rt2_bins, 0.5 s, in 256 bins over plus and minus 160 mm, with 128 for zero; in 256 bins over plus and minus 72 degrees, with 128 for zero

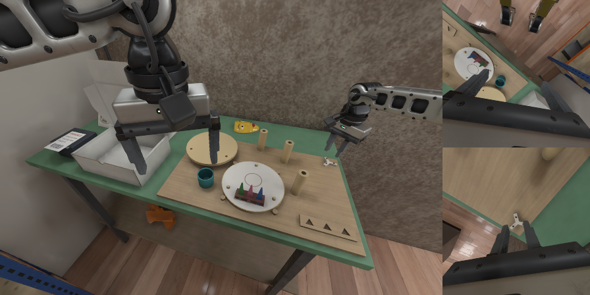R 485 -508 88, -1 0 -100, 95 31 -1, 30. L 341 10 282, 0 0 -100, 0 100 0, 110. Base. Camera 123 -18 484, 75 -16 -64, -21 -98 0

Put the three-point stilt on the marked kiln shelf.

0 128 126 111 128 128 131 185 128 128 128 128 128 128 0 128 128 128
